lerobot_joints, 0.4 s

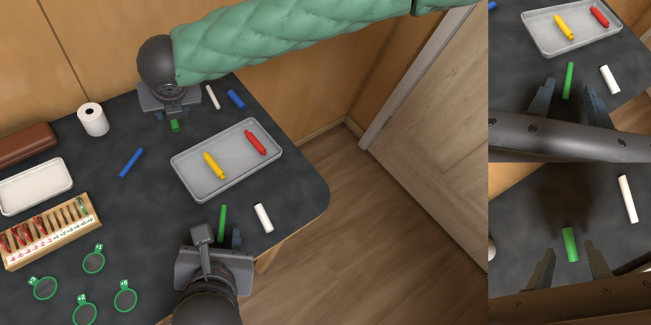R joints -50 126 23 86 95 -58 85, 835 -679 868, 16 -30 -94, -88 -48 0, 44. L joints 77 2 -86 93 -111 44 9, 668 -435 869, 9 -76 -64, -99 -12 0, 43. Torso joints 555. Camera 632 -263 1419, 4 -51 -86, -98 -20 8
{"right_j1.pos": -49.6, "right_j2.pos": 125.9, "right_j3.pos": 23.4, "right_j4.pos": 86.3, "right_j5.pos": 94.7, "right_j6.pos": -57.9, "right_j7.pos": 85.0, "right_grip.pos": 40, "left_j1.pos": 76.7, "left_j2.pos": 2.3, "left_j3.pos": -85.8, "left_j4.pos": 92.7, "left_j5.pos": -110.6, "left_j6.pos": 44.4, "left_j7.pos": 9.2, "left_grip.pos": 39, "t1.pos": 555.3}

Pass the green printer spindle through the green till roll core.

{"right_j1.pos": -51.1, "right_j2.pos": 126.4, "right_j3.pos": 23.3, "right_j4.pos": 86.1, "right_j5.pos": 94.4, "right_j6.pos": -57.0, "right_j7.pos": 85.6, "right_grip.pos": 30, "left_j1.pos": 75.6, "left_j2.pos": 2.4, "left_j3.pos": -86.4, "left_j4.pos": 92.7, "left_j5.pos": -112.5, "left_j6.pos": 43.6, "left_j7.pos": 9.9, "left_grip.pos": 22, "t1.pos": 555.2}
